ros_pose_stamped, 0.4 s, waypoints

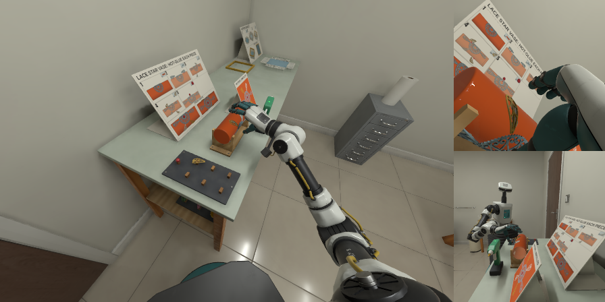R 623 -276 127, 74 25 -62, 49 43 76, 95, tips 15 -8 124, 21 102 125, 4 102 125, -13 102 121, -28 101 104. Base. Camera 164 -34 502, 62 -27 -74, -34 -94 6
pose: {position: {x: 0.6231, y: -0.2761, z: 0.1272}, orientation: {x: 0.426, y: 0.793, z: 0.319, w: 0.296}}
gripper: {position: 0.0946}
thumb: {thumb_x: 0.0155, thumb_y: -0.0079, thumb_z: 0.1241}
index: {index_x: 0.0209, index_y: 0.1018, index_z: 0.1254}
middle: {middle_x: 0.0041, middle_y: 0.1018, middle_z: 0.1250}
ring: {ring_x: -0.0126, ring_y: 0.1020, ring_z: 0.1214}
little: {little_x: -0.0277, little_y: 0.1008, little_z: 0.1037}
base: {forward: 0.0000, left: 0.0000, turn_left: 0.000}

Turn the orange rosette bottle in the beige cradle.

pose: {position: {x: 0.6302, y: -0.2673, z: 0.1121}, orientation: {x: 0.409, y: 0.796, z: 0.324, w: 0.306}}
gripper: {position: 0.0947}
thumb: {thumb_x: 0.0154, thumb_y: -0.0079, thumb_z: 0.1241}
middle: {middle_x: 0.0041, middle_y: 0.1022, middle_z: 0.1250}
little: {little_x: -0.0278, little_y: 0.1014, little_z: 0.1035}
base: {forward: 0.0002, left: 0.0000, turn_left: -0.001}
